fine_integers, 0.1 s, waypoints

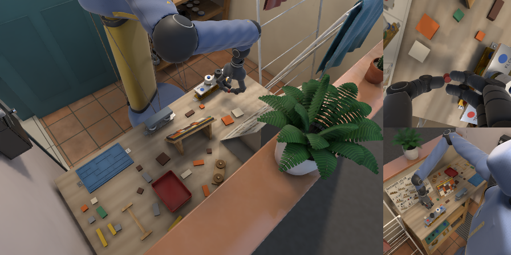R 606 -255 84, -5 1 -100, -99 15 5, 5, tips 0 -17 159, 15 14 161, -15 8 159. Base. Camera 721 -1112 1009, -19 51 -84, 93 36 1
60556,-25533,8352,20189,-23579,-606,530,0,-1670,15883,1517,1425,16102,-1517,794,15908,0,0,0

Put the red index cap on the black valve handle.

54967,-19609,13099,17056,-25710,-722,0,0,-1170,15683,1517,822,15794,-1517,584,15798,-5,-1,-4
